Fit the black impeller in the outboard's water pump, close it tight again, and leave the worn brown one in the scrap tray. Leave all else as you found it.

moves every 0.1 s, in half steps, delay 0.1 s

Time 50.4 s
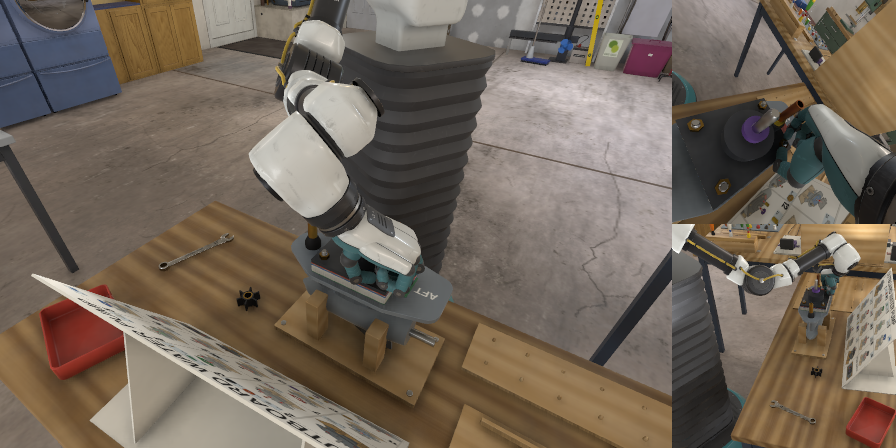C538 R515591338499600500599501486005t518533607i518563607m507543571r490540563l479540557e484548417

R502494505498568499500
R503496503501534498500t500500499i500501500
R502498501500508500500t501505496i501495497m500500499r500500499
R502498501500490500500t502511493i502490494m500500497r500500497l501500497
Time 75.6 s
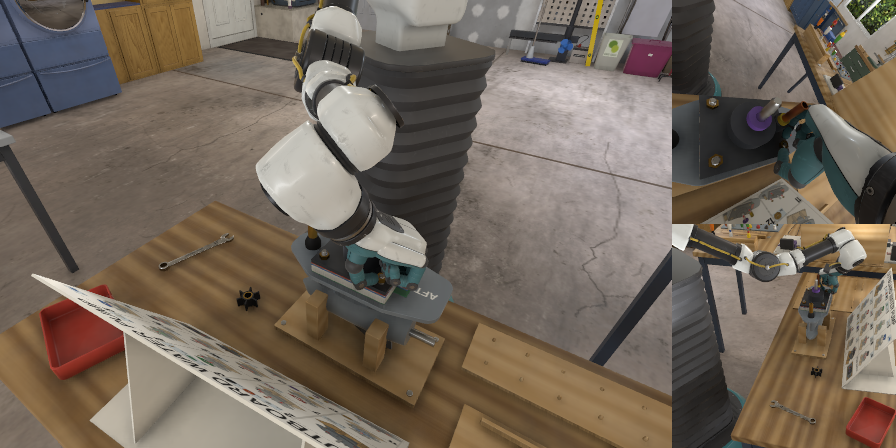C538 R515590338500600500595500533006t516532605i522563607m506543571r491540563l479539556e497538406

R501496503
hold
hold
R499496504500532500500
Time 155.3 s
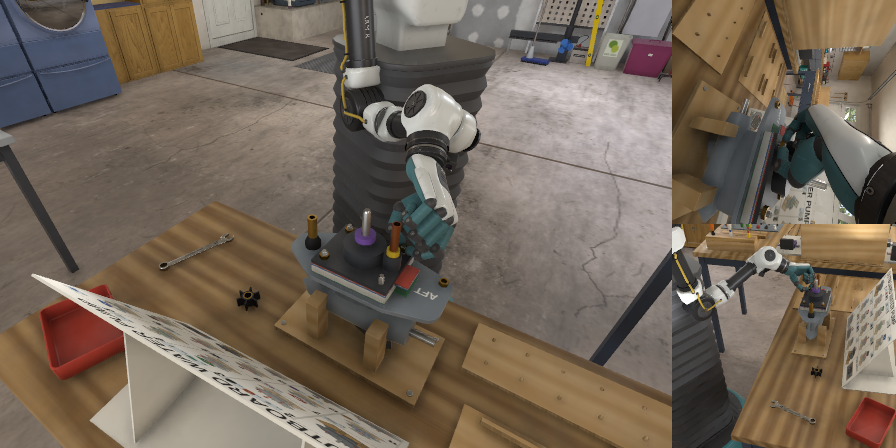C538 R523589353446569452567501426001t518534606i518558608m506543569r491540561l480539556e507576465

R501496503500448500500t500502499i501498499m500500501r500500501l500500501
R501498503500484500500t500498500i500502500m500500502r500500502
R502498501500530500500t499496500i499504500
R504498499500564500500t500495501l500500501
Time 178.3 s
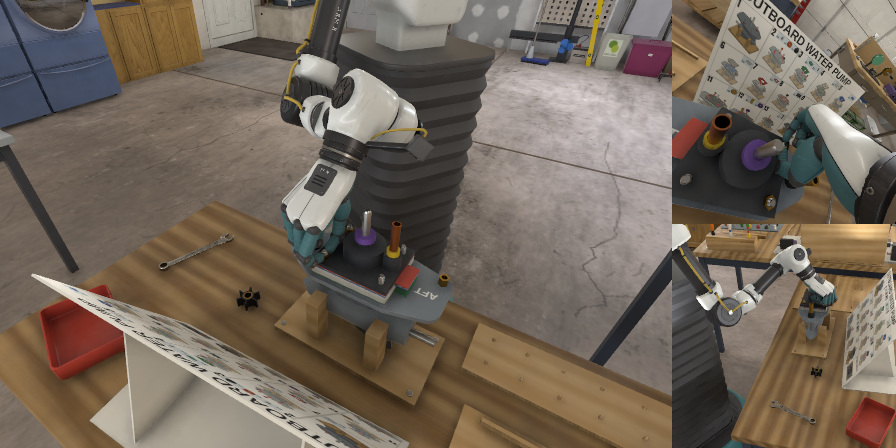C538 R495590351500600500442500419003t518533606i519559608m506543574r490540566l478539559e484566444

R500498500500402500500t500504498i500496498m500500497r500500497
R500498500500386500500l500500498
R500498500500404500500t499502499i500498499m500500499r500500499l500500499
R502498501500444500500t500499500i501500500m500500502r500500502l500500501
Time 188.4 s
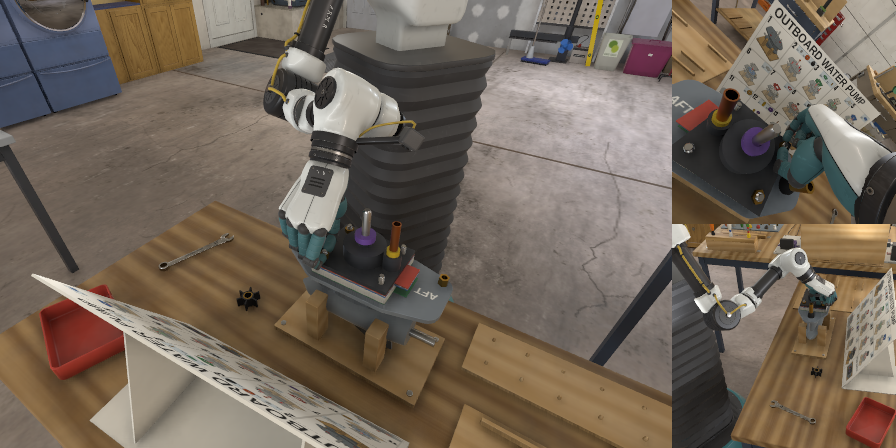C538 R495591351500600500477500403002t517534606i518558607m506543571r490540563l479539557e469561447

R502496501500424500500t501504498i501497498m500500501r500500501l500500501
Rt500498500i500502500m500500502
Rt500496501i500504500
Rt500496501
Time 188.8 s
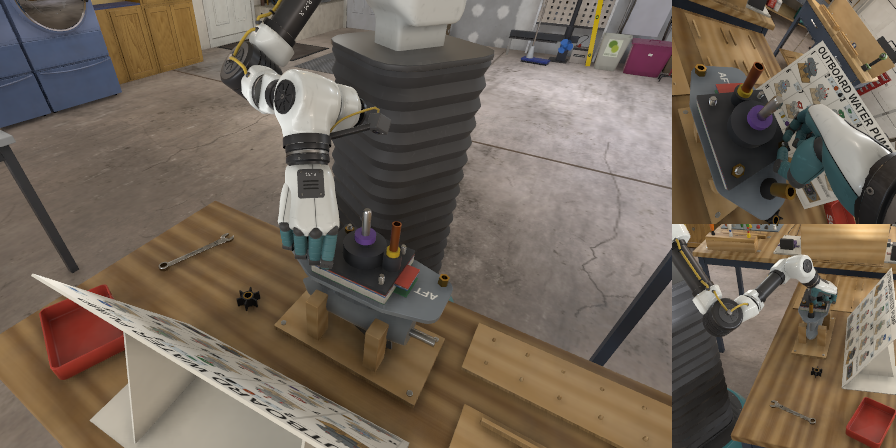C538 R495591351499600500510500401004t518532606i519560607m506543573r490540564l479539558e457552447

Rt500499500
Ri499502500m500500501r500500501l500500501
hold
Rr500500501
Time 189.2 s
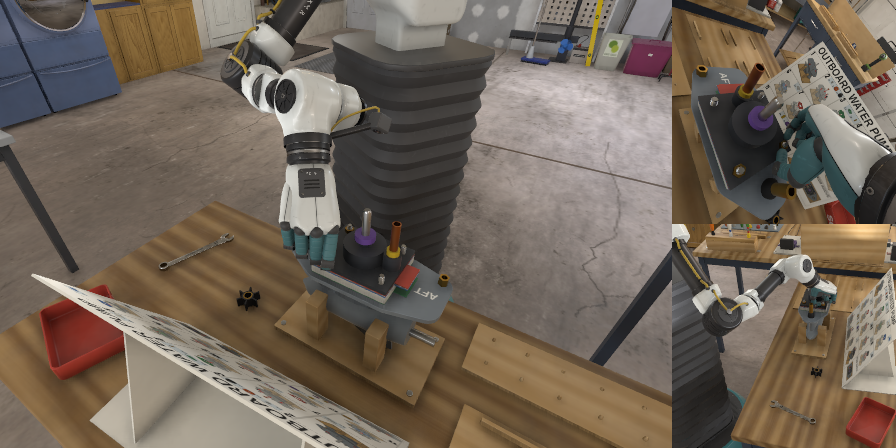C538 R495591351500600500510500400007t518531606i518563607m506543573r490540565l479539559e457552447

Rt500499500r500500501
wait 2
R501498503500540500500
R501498503500582500500
R505498504498610499500
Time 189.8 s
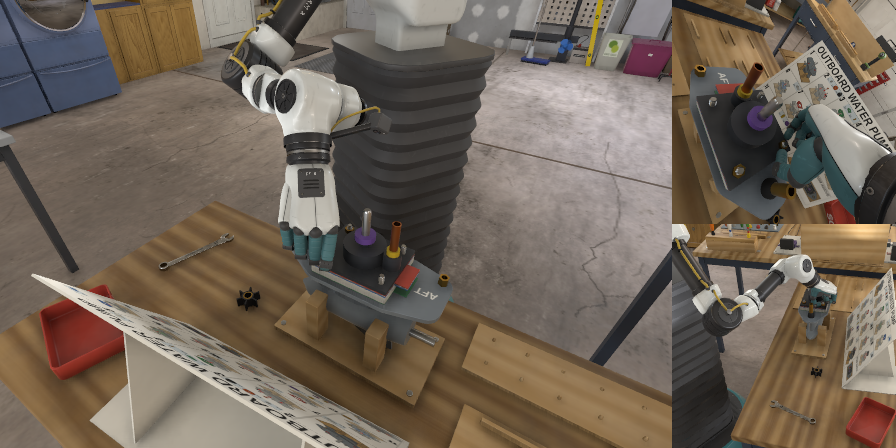C538 R495591351500600500496500400008t518530606i518563607m506543574r490540566l479539559e465558447

R508496503499608502500t500505500i501496500m500501501
R506496502499578502500
R502496501499540502500i501495500
Rt500502500i499500500
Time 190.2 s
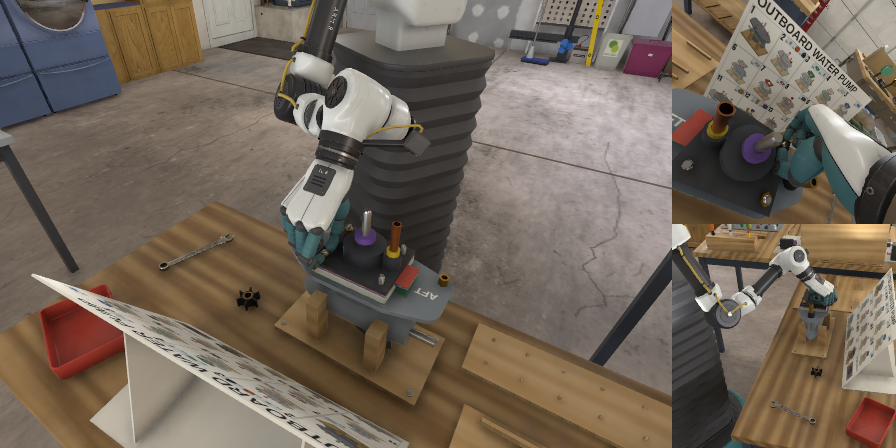C538 R495591351500600500443500418004t518533606i518561608m506544574r490540566l479539559e484566445

R499498502500492500500t500500499i500498499
R499498502502456501500t501506496i501493496m500500497r500500498l500500498
R500498500500418500500t501512493i502488493r500500497
R500496500500392500500t501514493i503487493m500500497r500500497l501500497
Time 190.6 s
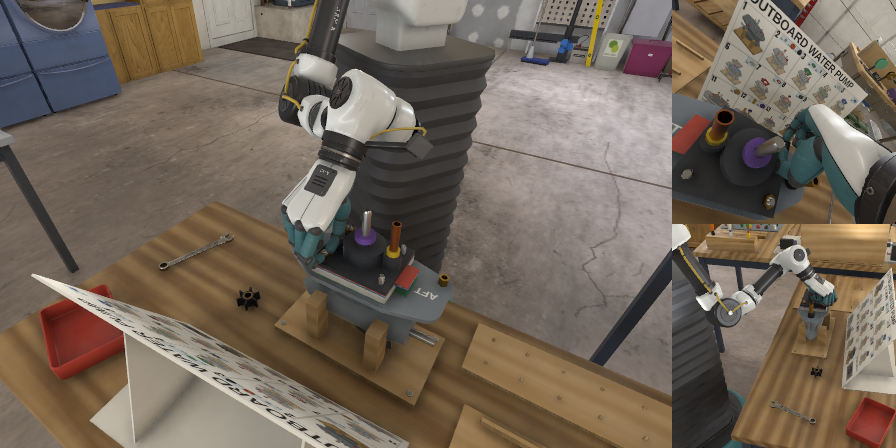C538 R495591351500600500452500412003t518533606i518559607m506544573r490540565l478539558e476564446

R500496500500392500500t500511495i502490495m500500498
R502496501500424500500t500504498i499496498m500500501r500500501l500500501
R504496501500470500500t502498500i496501500r500500502
R504498501499530497500t501495501i499504500
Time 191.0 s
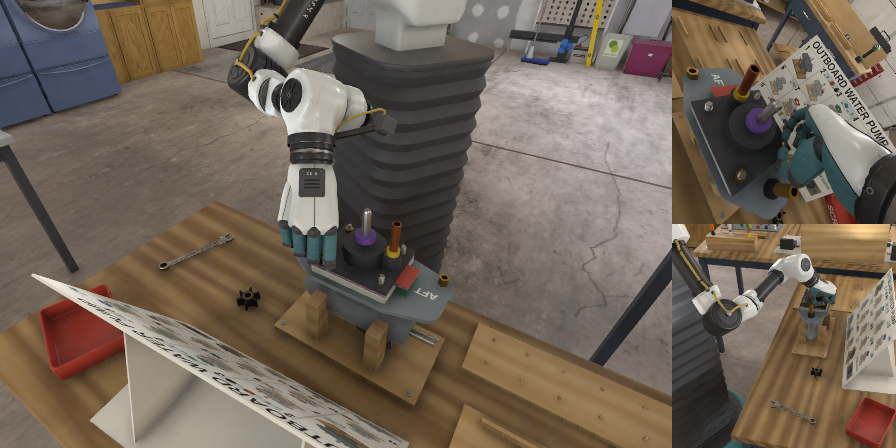C538 R495591351499600500506500400002t517534606i520558607m506544571r490540563l479539557e459553447

R503498503498580499500t501496501i499504500
R505498504500608500500t500498500i499503500
R507496505500608500500t499505500i500496501m500500502r500500502l500500502
R506496502500578500500i500496501
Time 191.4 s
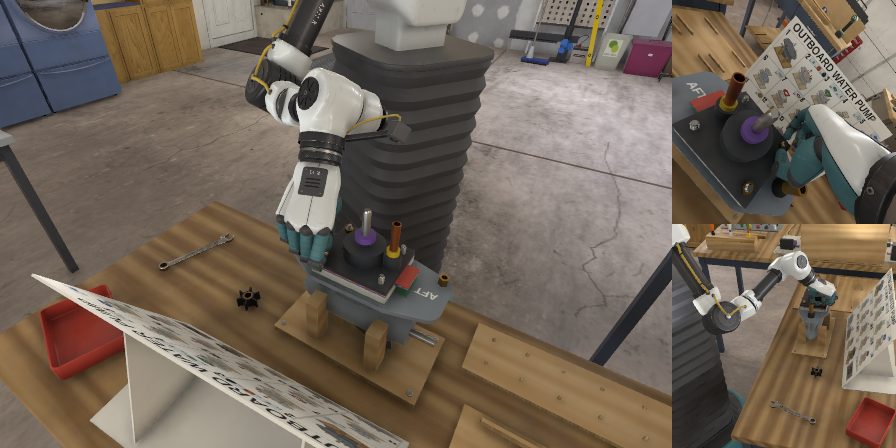C538 R495591351500600500461500408008t518530606i518562607m506544573r490540565l478539558e479565446

R502498501499540502500i500495500
Rt500502500i500500499
R499498502501494503500t501503497i501495497m500500499r500500499l501500499
R499498502502456501500t501509494i502489494m500500497r500500497l501500497
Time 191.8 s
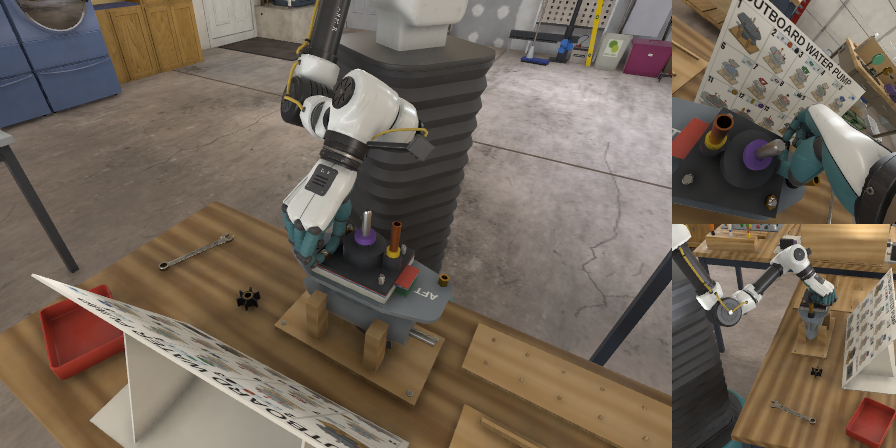C538 R495591351500600500439500421003t518534607i518560608m506544574r490540566l478539560e485567444

R500498500500418500500t502514492i503485492
R500496500500392500500t501513493i502487493m500500497r500500497l501500497
R502498501500390500500t501511495i502490495
R502498501500424500500t500504498i501497498m500500501r500500501l500500501
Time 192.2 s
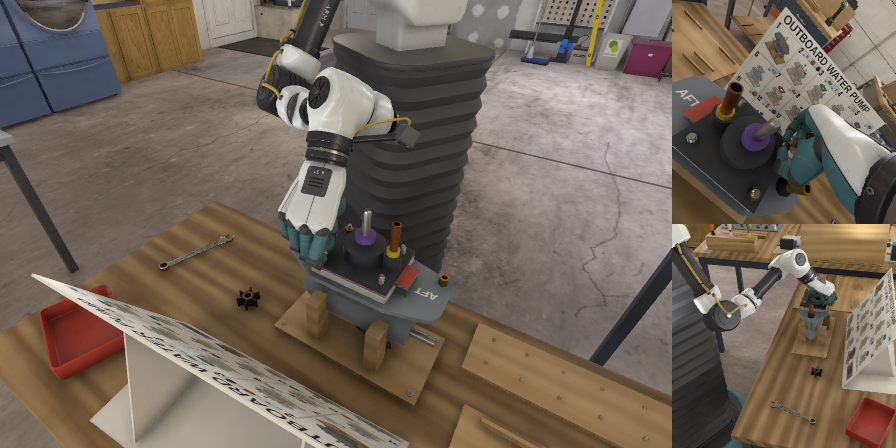C538 R495591351499600500486500401003t518533606i518558608m506544571r491540563l479539556e463557447

R502498501499470497500t500499500i500501500
R501498503499532497500t500496500i500503500
R501498503500580500500t499496501i499503500
R505498504500608500500t500498500
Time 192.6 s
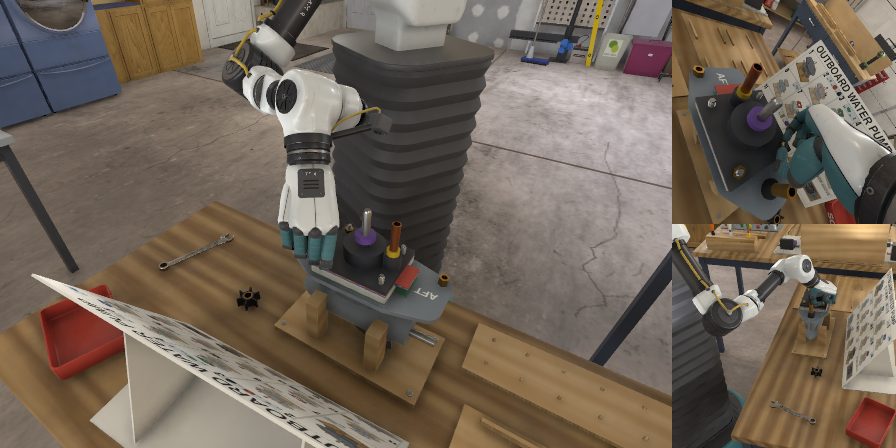C538 R494591351500600500496500400006t518531606i518560608m506544572r491540564l479539558e465558448

R508496503500608500500t499505500i500495500m500500502r500500502l500500502
R506496502499576502500t500505500i501495501
R504496501499540502500t500504500i501495500
Rt500501499i500497498
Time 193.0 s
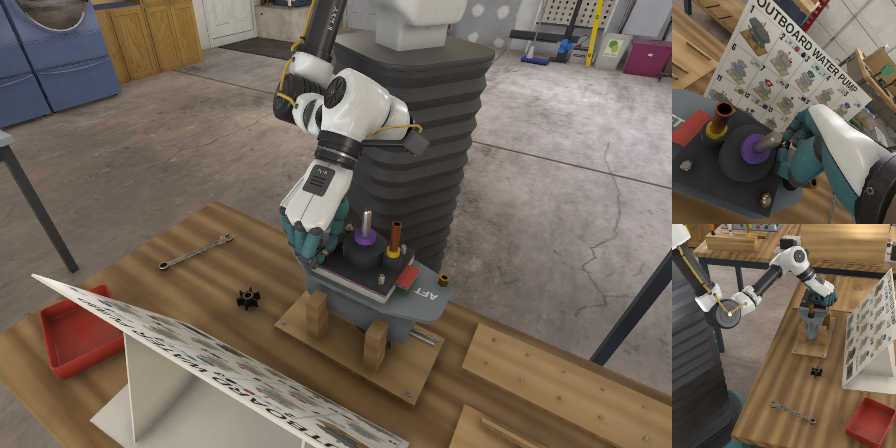C538 R495591351500600500443500418003t517533607i518559609m507544573r491540566l479539559e483566445

R501498503500494500500t501507496i501492495m500500498r499501498l500500498
R499498502500456500500t502512493i503487491m500500497r500500497
R500496500500418500500t502514492i503485490m500500497r500500497l501500497
R501494498500392500500i503485491m500500497r500500497
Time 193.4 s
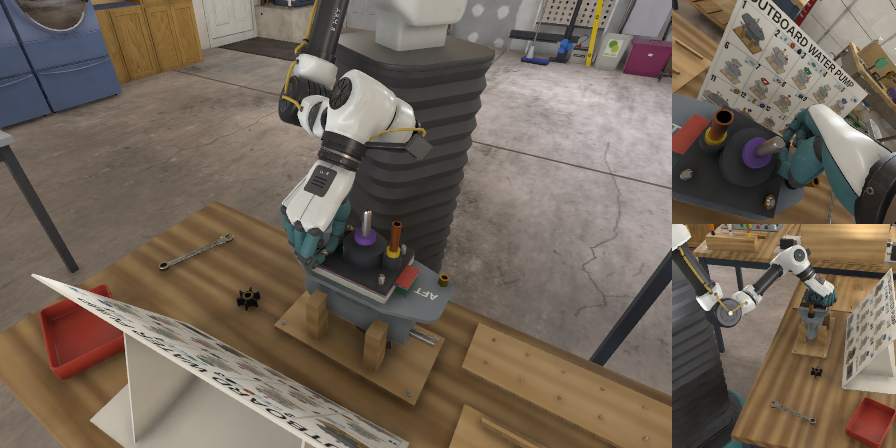C538 R495591351500600500452500412001t518534605i518557608m507544571r490540564l479539558e476564446

R503494499500390500500t500511495i502489494
R503494499498424499500t500504498i500496498m500500501r500500501l500500501
R504494501498470499500t499499500i499501500
R504494501500532500500t499496501i499503500
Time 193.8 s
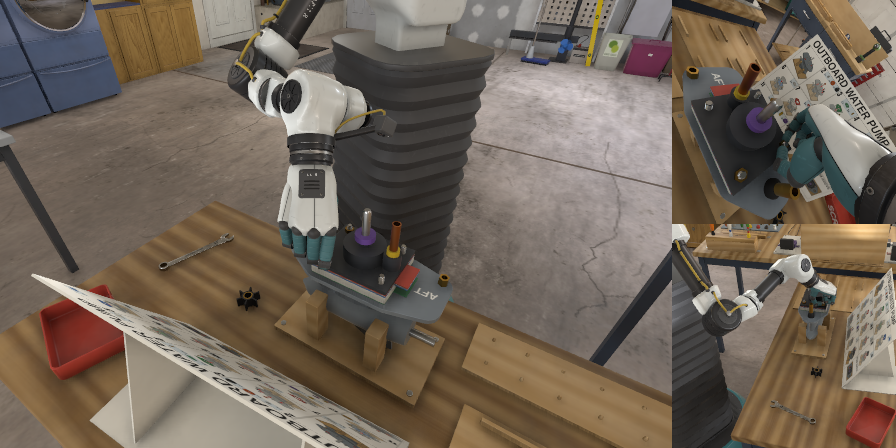C538 R495591351500600500509500400001t519534606i519558608m507544570r490540563l479539557e457552447

R503496503500578500500t499496500i499504499
R503498503500606500500
R505498504500608500500t500504500i501495500m500500503r500500503l500500502
R506496502499578502500i501495501
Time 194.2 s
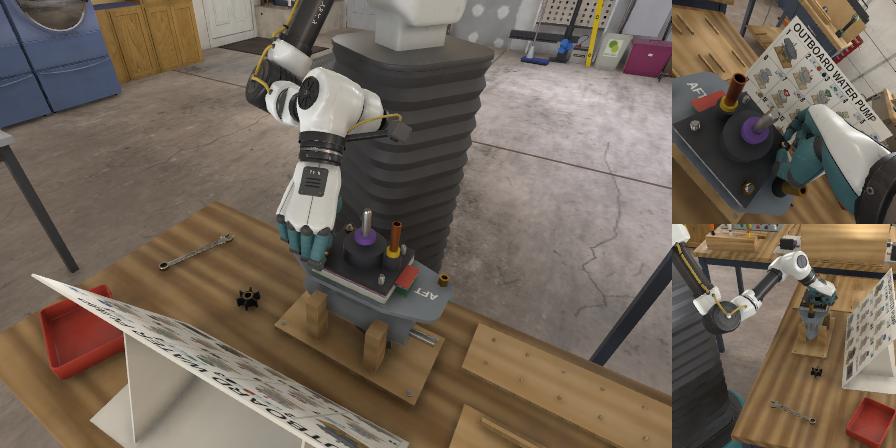C538 R495591351500600500470500405007t518530606i518562608m507544571r490540563l479539557e472562447

R504496501499540502500i500498500
Ri500501499
R499498502500492500500t500504498i501493496m500500499r500500499l500500499
R499498502500456500500t501509494i503487493m500500497r500500497l500500497
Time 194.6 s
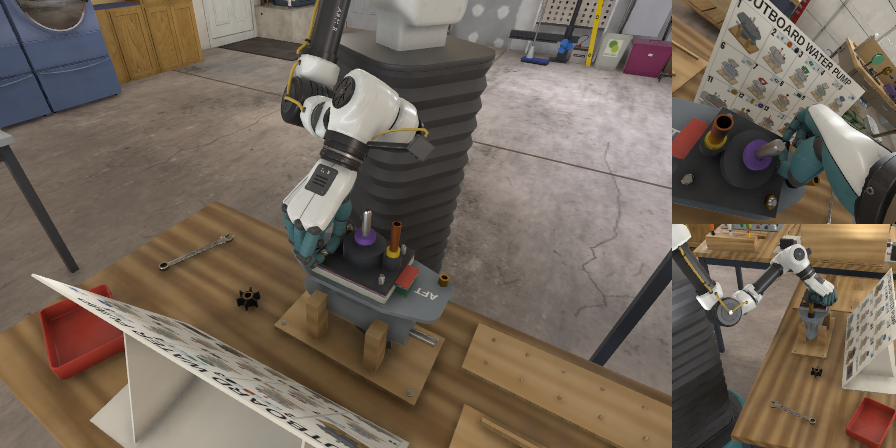C538 R495590351500600500439500421003t518534606i518560609m507544574r490540566l479539559e485567444

R500498500500418500500t501510495l501500497
R500498500500392500500t501510494i501489494m500500497r500500497
R502496501500390500500t501508496i499491495l501500499
R502496501500424500500t501503499i500497499m500500501r500500501l499500500
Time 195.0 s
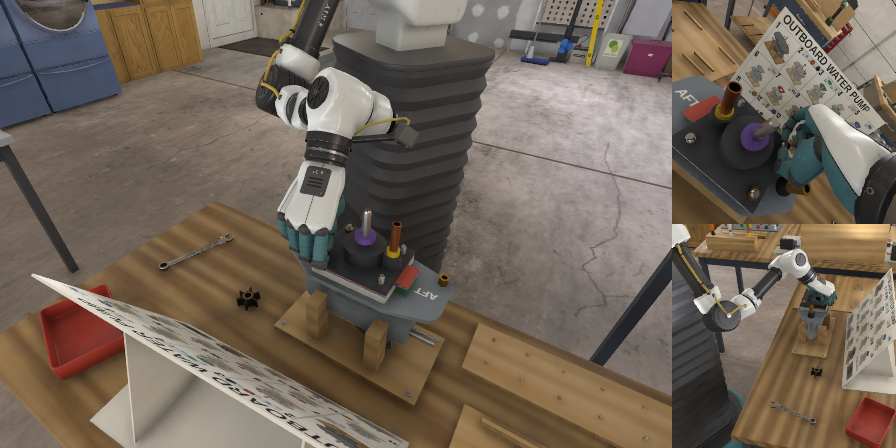C538 R495591351500600500477500403002t517534606i521557608m507544571r490540563l479539556e469561447

Rt500499500i502501500l499500501
Rt499497500i501503500
Rt499496501i500504500
Rt500497500
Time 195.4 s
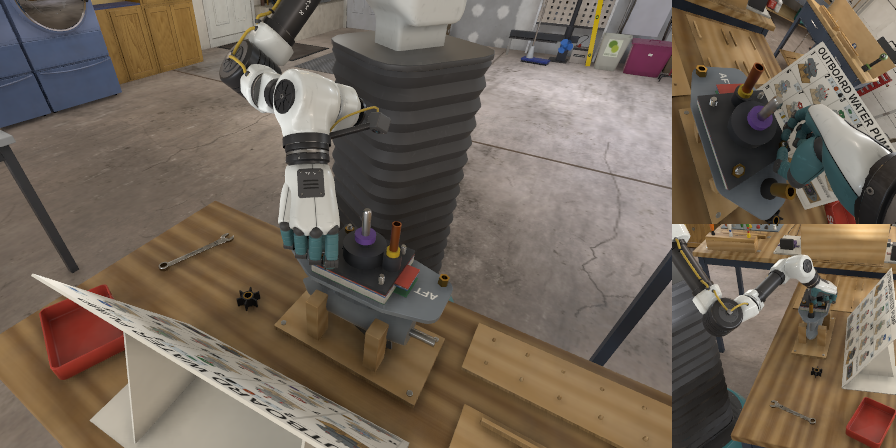C538 R495591351500600500510500401005t517532606i521560608m507544571r491540564l478539557e457552447

Rt500499500i499503500m500500501
R502498501i498502500m500500502r500500501l501500501
Rr500500502l501500502
Ri498500499
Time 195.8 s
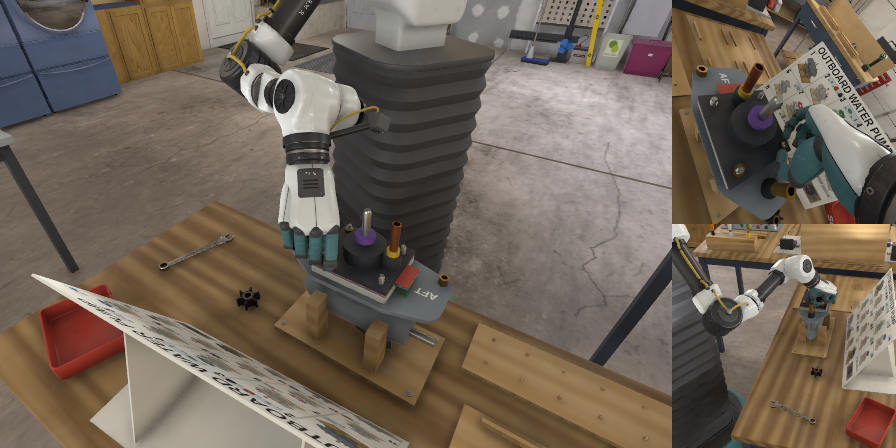C538 R495591351500600500510500400008t517530606i520563608m507544572r490540564l478539557e457552447

Rm500500501
Ri499500500
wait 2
R502498501500540500500
R501498503500582500500
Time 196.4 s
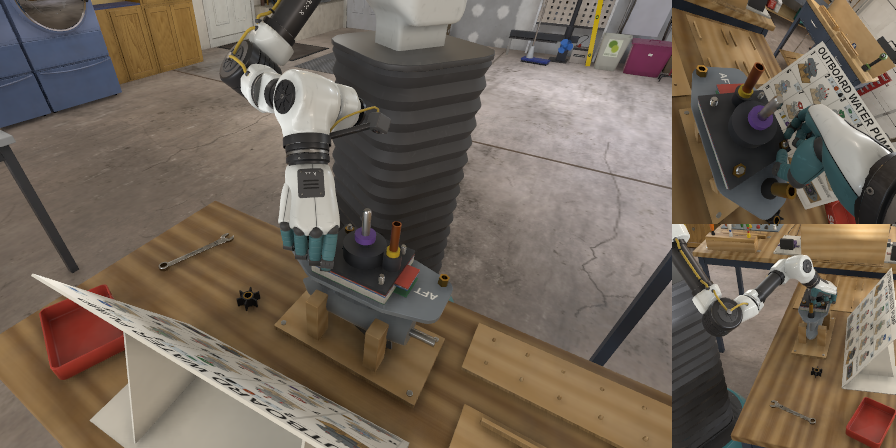C538 R495591351500600500509500400008t517530606i518563608m507544574r491540566l479539559e459554447

R505498504500610500500
R505496504499608502500t500505500i500495500
R506496502499578502500
R503496503501540503500i500495500
